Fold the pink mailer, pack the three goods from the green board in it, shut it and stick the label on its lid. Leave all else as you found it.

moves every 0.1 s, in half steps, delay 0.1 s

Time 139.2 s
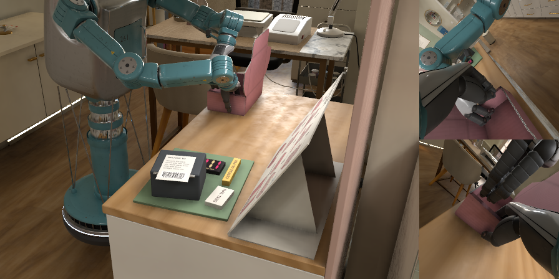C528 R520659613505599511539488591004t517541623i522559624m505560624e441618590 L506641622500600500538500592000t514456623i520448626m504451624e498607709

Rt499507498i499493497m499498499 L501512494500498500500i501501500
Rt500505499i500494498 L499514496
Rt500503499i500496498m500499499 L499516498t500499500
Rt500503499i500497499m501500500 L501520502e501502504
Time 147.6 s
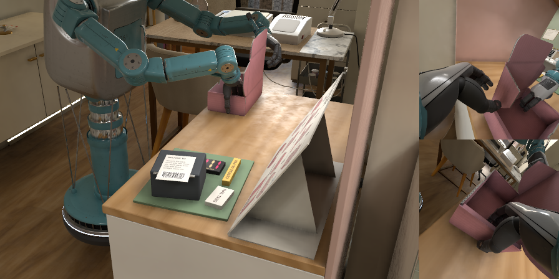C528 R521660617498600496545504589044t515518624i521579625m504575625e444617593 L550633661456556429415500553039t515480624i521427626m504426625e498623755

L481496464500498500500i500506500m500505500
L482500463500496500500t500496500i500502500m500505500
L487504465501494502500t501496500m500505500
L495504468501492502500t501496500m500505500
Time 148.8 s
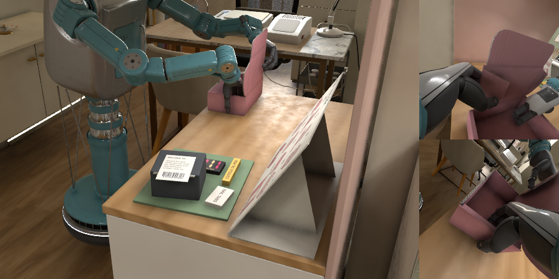C528 R521660617498600496545504589044t515518624i521579625m504575625e444617593 L547633648465556425409500542020t515471623i521437624m504435625e498623750

R502502499500500500500 Lt501494499i500503500
Lt501494499i500503500m500502500
Lt501494499i500504499m500503499
Rt500502500
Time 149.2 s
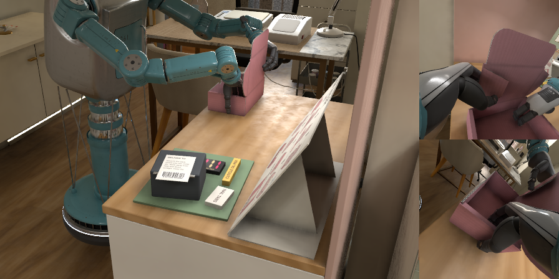C528 R521660617499600497546503589043t515518624i521577626m504575625e444617593 L548633647465556425409500542013t515467623i521439624m504438624e498624750

Li500505499m500502500
Lm500502500
Lt500496499
Rt500501500 Lt500495499i500504499
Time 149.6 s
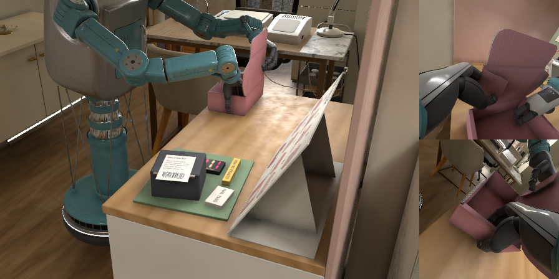C528 R521660617498600496545504589042t515519625i521577626m504575625e444617593 L547633648465556425409500542009t515465623i521442624m504441624e498623750

Lm500501500
Li500504499
Lt501496499m500502500
Lt501496499i500504499
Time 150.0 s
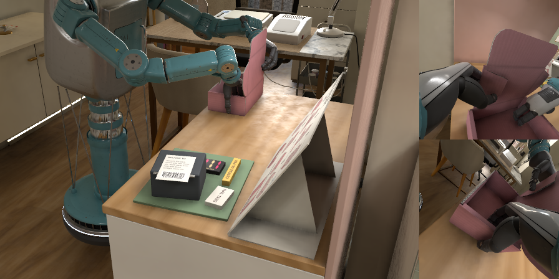C528 R521660617498600496545504589042t515519625i521577626m504575625e444617593 L547633648465556425409500542006t515463623i521443624m504442624e498623750

Lt500495499
Lt500494499i500504499m500501500
R502508499 Lt500493498i499505498m500502499
R502512499 Lt501492498i499507498m500503499
R499516498t500501500 L500502497
R499520498 L502502496
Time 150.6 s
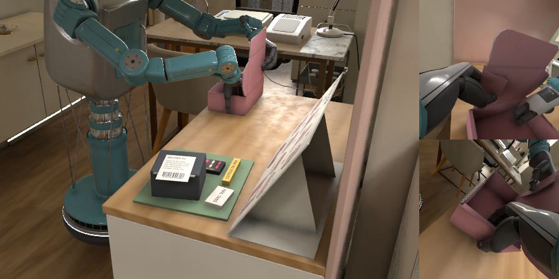C528 R521660617499600497545504589042t515518625i522576625m504575625e444617594 L547633648465556425409500542004t515463623i521443624m504443624e498623750

R499522498 Lt501491497i500507498m501503499
hold
hold
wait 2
L502502499t501494499i500504499m500502500
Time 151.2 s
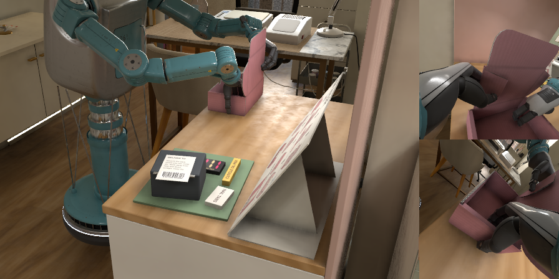C528 R522660618499600498545502589043t515517625i522575625m504575625e444617594 L547633648465556425409500542004t515463623i521444625m505444624e498623749

L501502502t500499500i500501500m500501500
L501502504t500501500i500499500m500499500
L498502507500504500500t500501500i500499500m500498500
L499502511500508500500t500502499i500498499m500498499
L500502516500508500500t500502499i500498499m500498499
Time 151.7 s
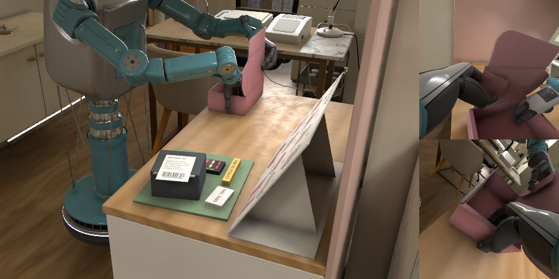C528 R522660618499600498545502589043t515517625i522576625m504575625e444617594 L547633649464556425410501544010t515466624i521441625m505441625e498623751

L501500517501506502500t500507500i500492500m500492500
L501500520501506502500t500515500i499485500m500485500
L506500526500508500500t500517500i499484499m500485499
L512502531500508500500t500515500i500491500m500492500
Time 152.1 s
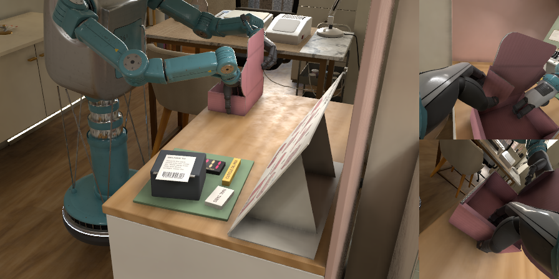C528 R522660618499600498545502589043t515517625i522575625m504575625e444617594 L546633653460556428413500549033t515477624i521429625m505429625e498623753

L522506539500506500500t500503501i500499501m500499501
L527508545500506500500t500497501
L520508530
L509504511t500497500
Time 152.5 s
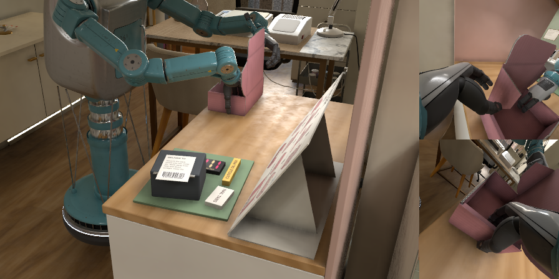C528 R522660618499600498545502589043t515517625i522575625m504575625e444617594 L550634662457556429415500553043t515483625i521425626m505425625e498622756

hold
hold
hold
R495506491491502505500t500506499i499499500m500499500 L499494534
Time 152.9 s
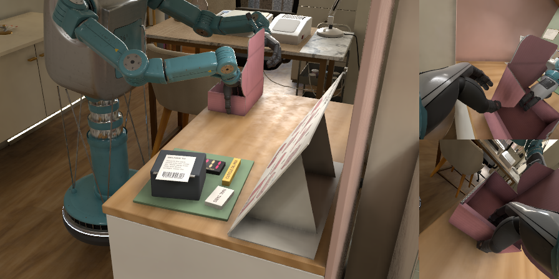C528 R522660618499600498545502589043t515517625i522575625m504575625e444617594 L551634662456556429415500553041t515481625i521425626m505426625e498622756

R493494485487502506500t501511498i499495500m500497500 L494486572500498500500
R493494488486500496500t501516497i499489499m500495499 L481484588501496494500
R495496494490496482500t501514497i500490498m500494499 L467484583501492492500
R496500498493494475500t500511497i500492498m500494499 L460486581501488489500
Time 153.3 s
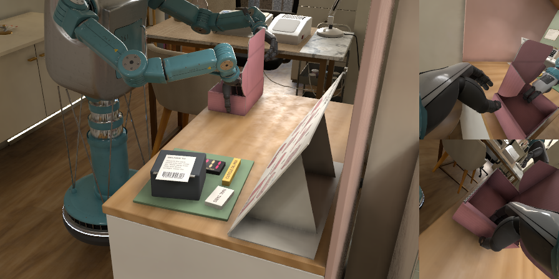C528 R520659615503599490545508589022t516532622i521568624m504570624e441618591 L547631679461558428413503549041t515481625i521425626m505426625e492622772

R497500500495494475500t500507499i500494499m500495500 L459490580503488487500e449478599
R497500500497496484500t500505499m500496500 L474496550
Rt500504500i500497500m500497500 L490498516
Rt500504499i500496499m500496499 L500502500500500500500
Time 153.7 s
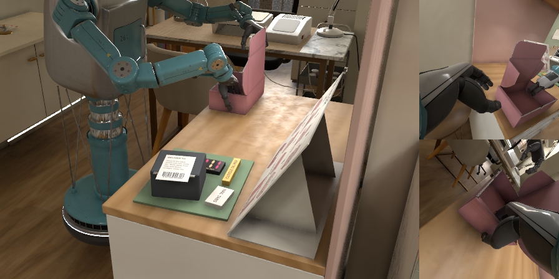C528 R520659615515598488543505590011t516538621i521562623m504565624e437621588 L542629690469561427411508544041t515481625i521425626m505426625e485619785

Rt500504499
Rt500505499i500495499m500496500
R500500500 L498500501
R498500501499498493500 L488496523500496497500
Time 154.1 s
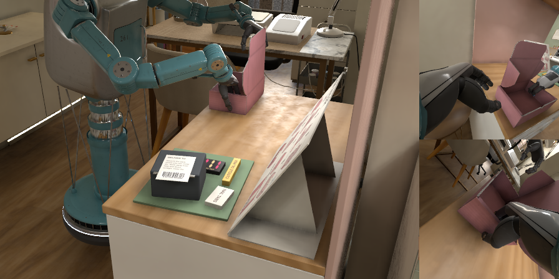C528 R520659615515598488543505590007t516540621i521561623m504562624e436621588 L542629690469561427411508544041t515481625i521425626m505426625e485619786

R496500501498494481500t501506498i500495499m500497499 L471492552501490492500
R493502498495494475500t501507498 L462492562501490489500
R495502497495494475500i500495499m500496499 L468494549502492490500
R497504497498494481500 L483498527
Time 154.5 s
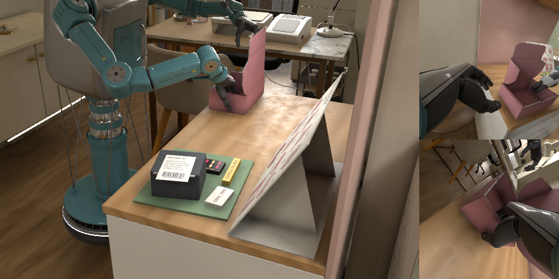C528 R520659615531594486540501592006t516540622i521560624m504561624e430625585 L536628701478563426409514538041t515481625i521425626m505426625e476611799

R500504497502496490500i499494499 L495498509
R502504496t500507498 L498500501
R501504494503498500500i499493498
R497504484t501508498i500493498m500496499
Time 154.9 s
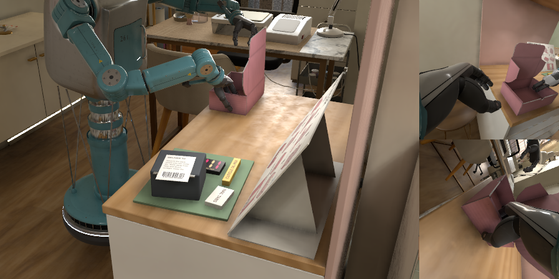C528 R520659614535593488538497593005t516540622i520560624m504561625e428626585 L535628702479564426409514538041t515481625i521425626m505426625e475610801

R496504467502500499500
R491504448
R488504435t501508497i500492497m501494498
R488504425
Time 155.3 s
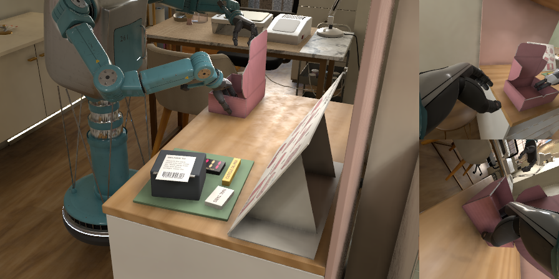C528 R519659607536593489538496593005t516541622i521560625m504561625e426626583 L535628702479564426409514538041t515481625i521425626m505426625e475610801

R486504416
R484504410
R484504407
R484504410
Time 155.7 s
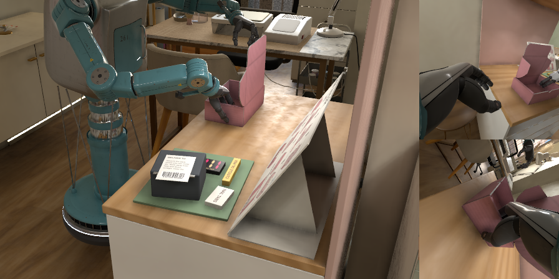C528 R516659590536592489538496593005t516540622i521560624m504560625e423623578 L535628702479564426409514538041t515481625i521425626m505426625e475610801

R485504412
R486504416
R486504423
R488504435
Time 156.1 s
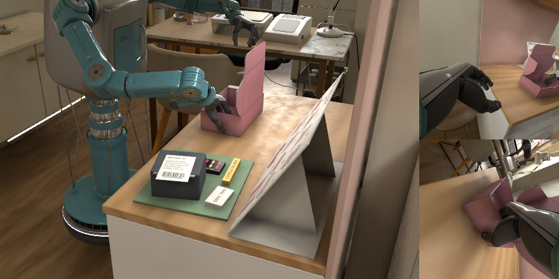C528 R512659570536593489537496593005t516540622i521560624m504560625e423618574 L535628702479564426409514538041t515481625i521425626m505426625e475610801

R490504446
R492504465
hold
hold
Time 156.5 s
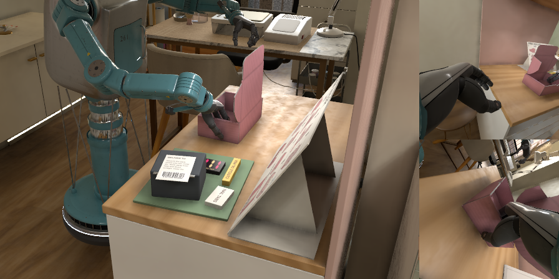C528 R511659563536592489537496593005t516540622i521560624m504560625e424616574 L535628702479564426409514538041t515481625i521425626m505426625e475610801

hold
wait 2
L498498501
hold
hold
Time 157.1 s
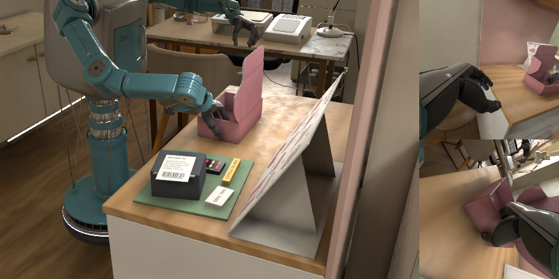C528 R511659563536592489538496593005t516540622i521560624m504560625e424616574 L535627702479564426409514538041t515481625i521425626m505426625e475609801

hold
Rt501506498i500495499m500497499
R500502497t500501500i500499500m500499500
R500500497t500499500i500501500m500501500
R498494501t500498500i500501500m500501500
R491464505t500498500i500502500m500502500
R481432508t500498500i500502500m500503500
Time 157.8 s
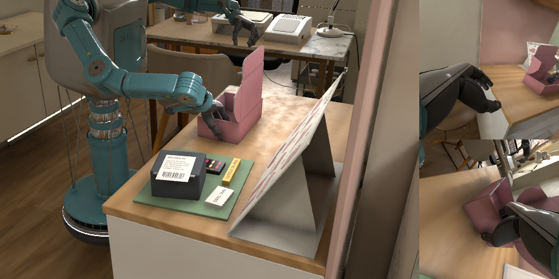C528 R510658563536593489538497593009t516538623i521562625m504561625e423615573 L535627702479564426409514538041t515481625i521425626m505426625e475609801

R473416511t500491501i500507500m500507500
R468420511501500504500t499484502i500513501m500512500
R455442498505500516500t499479502i500518501m500515500
R443466484510500531500t499478501i500519500m500517500
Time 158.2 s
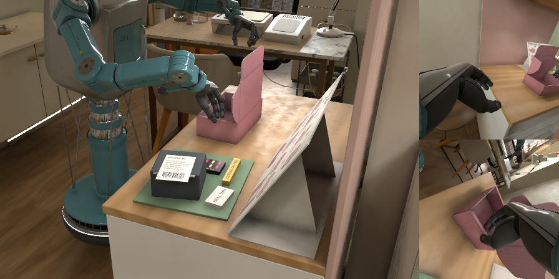C528 R504641565534594489538497592030t516527624i521572625m504571626e417611568 L535627702479564426409514538041t515481625i521425626m505426625e475609801

R437478479513500538500t500482500i500516500m500515500
R440480480512500540500t500488500i500508500
R449484485511498532500m500505500
R463488489506498523500
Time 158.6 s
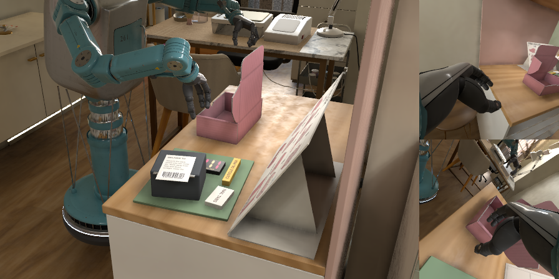C528 R491637561511599496539499592067t515507625i521590626m504587626e418606566 L535627702479564426409514538041t515481625i521425626m505426625e475609801

R482494494503500513500
hold
hold
R500500500
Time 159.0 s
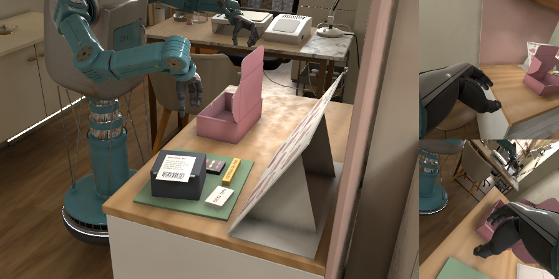C528 R486635560500600500538500592070t515504625i521590626m504589626e420604566 L535627702479564426409514538041t515481625i521425626m505426625e475609801

hold
R500494500 L500494500
R500480500e506488511 L498478501e493496495
R500464500e512476521 L498464501e491492489
R498460501e515468524 L498462501e491488486
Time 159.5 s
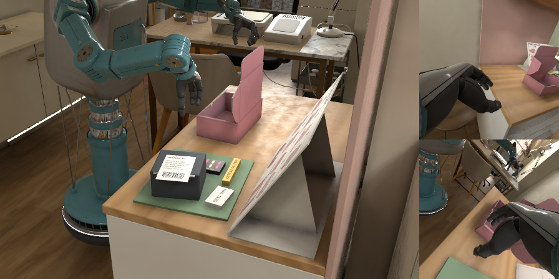C528 R486633560500600500538500592070t515504625i521590626m504589626e420603567 L535625702479563426409514538041t515481625i521425626m505426625e475609801

R498472501e515476521 L500472500500500500500e493494485
Re513490515 Le496504488
L502500499
R502502499
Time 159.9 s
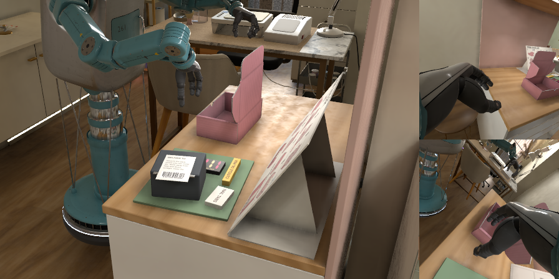C528 R486627560500600500538500592070t515504625i521590626m504589626e423598571 L535619702479564426409514538041t515481625i521425626m505426625e473608798

hold
hold
hold
B502495500
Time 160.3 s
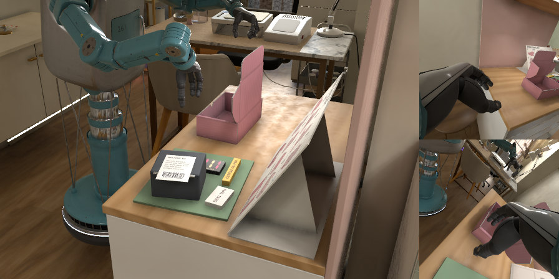C528 R486627560500600500538500592070t515504625i521590626m504589626e423598571 L535619702479564426409514538041t515481625i521425626m505426625e473608798

B506485500
B511473500
B516462500
B519453500
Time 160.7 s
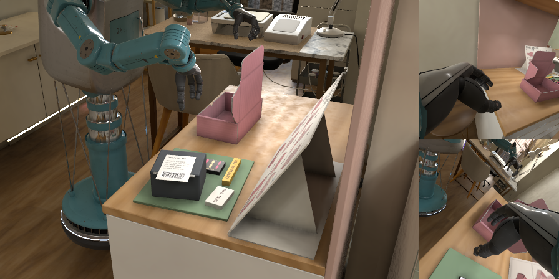C528 R486627551500600499538500592070t515504625i521590626m504589626e423598565 L535619693479563426409514538041t515481625i521425626m505426625e473608791

B521447500
B523445500
B523444500
B522446500
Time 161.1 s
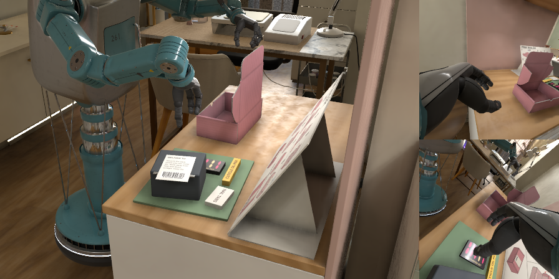C528 R486627522500600500538500592070t515504625i521590626m504589626e423598533 L535619664479564426409514538041t515481625i521425626m505426625e473608760

B520452500
B517459500
B513469500
B508480500
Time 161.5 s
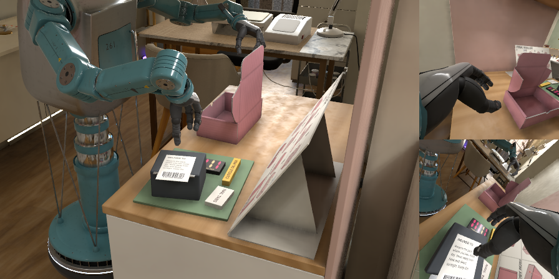C528 R486627503500600500538500592070t515504625i521590626m504589626e423598516 L535619645479564426409514538041t515481625i521425626m505426625e473608743

B503492500
hold
hold
hold
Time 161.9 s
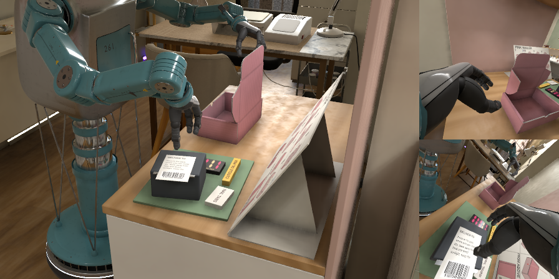C528 R486627500500600500538500592070t515504625i521590626m504589626e423598511 L535619642479563426409514538041t515481625i521425626m505426625e473608737

hold
hold
hold
R505506519t500496500i500503500m500504500
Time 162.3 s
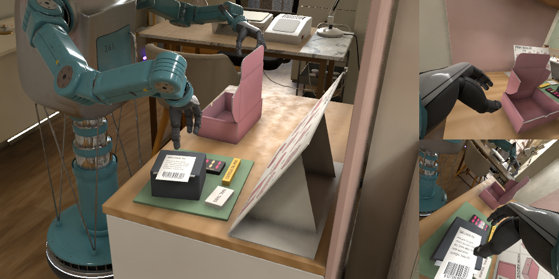C528 R486627499500600500538500592070t515504625i521590626m504589626e423598511 L535619642479564426409514538041t515481625i521425626m505426625e473608737

R513512541500498500500t500495500i500505500m500505500e493512501
R522518565500494500500e490514500
R524524581500494500500e498522507
R525528588503494500500e507532518
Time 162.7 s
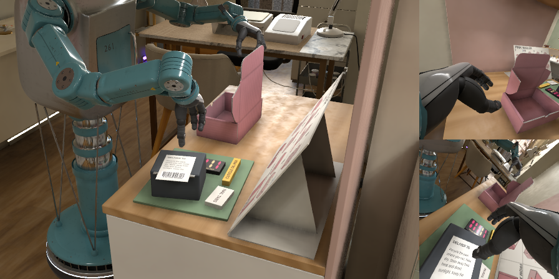C528 R490631512500600499535501594080t515499625i522594626m504594626e422602511 L534619642479564426409514538041t515481625i521425626m505426625e473608737

R525530585502494499500e511532522
R519548564
R513562541500498500500
R505562519
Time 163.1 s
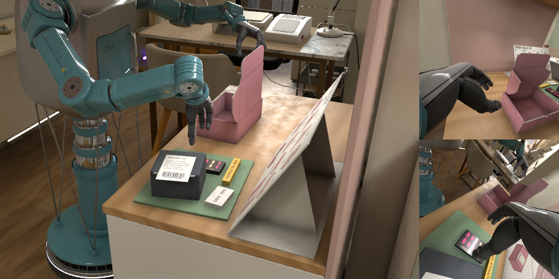C528 R494641526500600499532501595080t515499625i522594626m504594626e423609516 L535619642479564426409514538041t515481625i521425626m505426625e473608737

R502552506
R500530500
hold
hold
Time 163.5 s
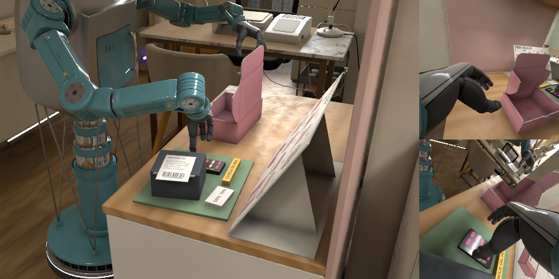C528 R494648527500600500532500595080t515499625i522594626m504594626e423611517 L535619642479564426409514538041t515481625i521425626m505426625e473608737

hold
hold
R498518494
R495536491
R495544491
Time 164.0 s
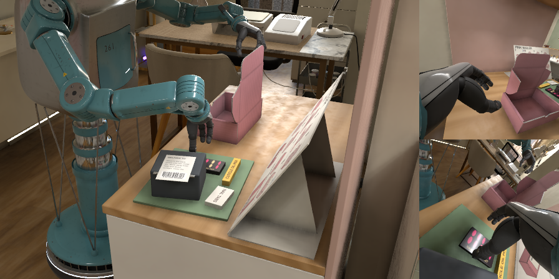C528 R494650526500600500532500595080t515499625i522594626m504594626e422612517 L535619642479564426409514538041t515481625i521425626m505426625e473608737

R495540494
R497534497
R499524498
R500512500
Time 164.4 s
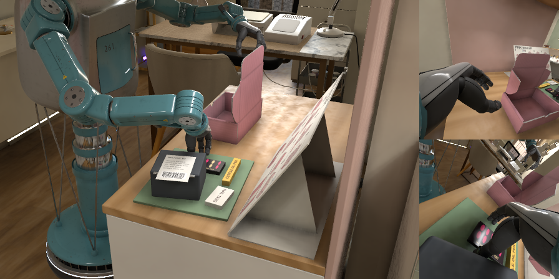C528 R493659525500600500532500595080t515499625i522594626m504594626e421614519 L535619642479564426409514538041t515481625i521425626m505426625e473608737

R500504500
hold
Rm500501500
Rt500501500i500499500m500498500
Rt500503500i500496500m500495500
R500500500
Rt500503500i500497500m500495500
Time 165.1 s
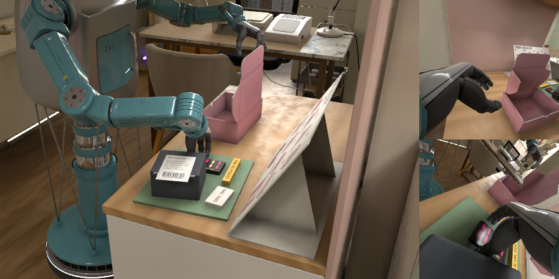C528 R493659525500600500532500595075t515502625i521591626m504591625e421615519 L535619642479564426409514538041t515481625i521425626m505426625e473608737

Rt500503500i500497500m500495500
Ri500496500m500495500
Rt500502500m500495500
Rt500503500i500496500m500495500
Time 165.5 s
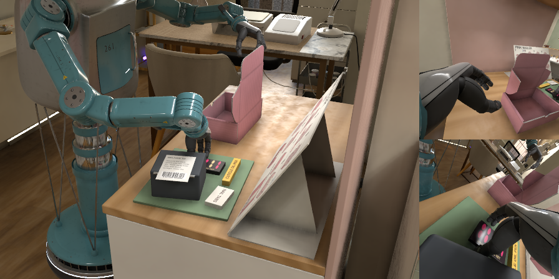C528 R493659525500600500532500595068t515504625i521588626m504587625e421615519 L535619642479564426409514538041t515481625i521425626m505426625e473608737

Ri500496500m500495500
Ri500496500m500495500
Rt500503500i500496500m500495500
Ri500496500m500495500
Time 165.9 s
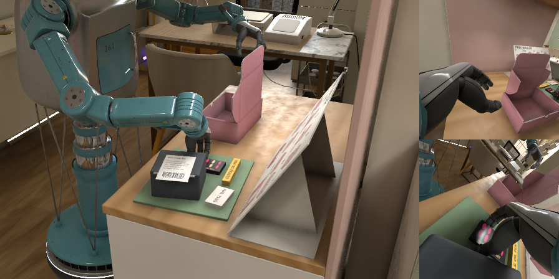C528 R493659525500600500532500595060t515507625i521583626m504581625e421615519 L535619642479564426409514538041t515481625i521425626m505426625e473608737

Rt500503500i500495500m500495500
Rt500503500i500495500m500495500
Rt500499500i500495500m500499500
Ri500494500
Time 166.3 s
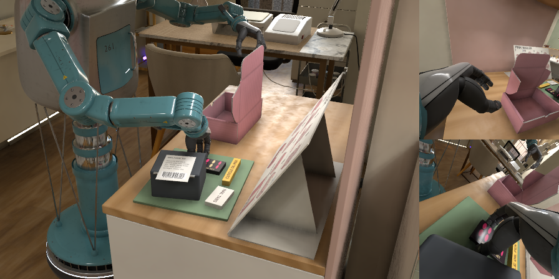C528 R493659525500600500532500595054t515508625i521578626m504577626e421615519 L535619642479564426409514538041t515481625i521425626m505426625e473608737

Ri500499500m500499500
Rt500506499i500497499m500497499
Rt500512499i499494499m500496499
Rt501515499i499492499m500495499
hold
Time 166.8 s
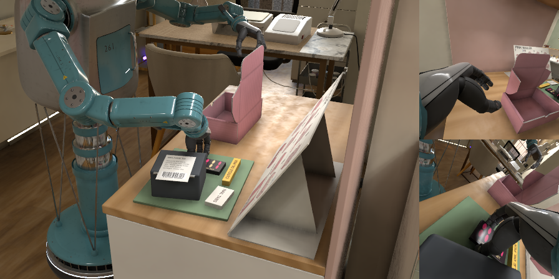C528 R493659525500600500532500595052t515509624i521576625m504576625e421615519 L535619642479564426409514538041t515481625i521425626m505426625e473608737

Rt501515499i500490498m500493499
hold
hold
hold
